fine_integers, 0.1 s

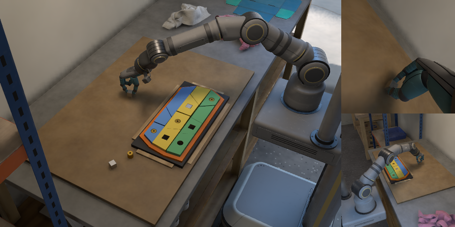R 615 300 879, 0 0 -100, 99 17 0, 7, tips 13 24 104, 14 51 105, 6 36 59. Base. Camera -33 1183 1798, 34 -64 -69, -87 -48 1
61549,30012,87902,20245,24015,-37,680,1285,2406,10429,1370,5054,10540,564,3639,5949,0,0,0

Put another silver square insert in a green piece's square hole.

61539,30040,90304,20247,24017,-37,0,1374,3537,10130,1510,4112,10238,529,3645,5722,-1,9,0
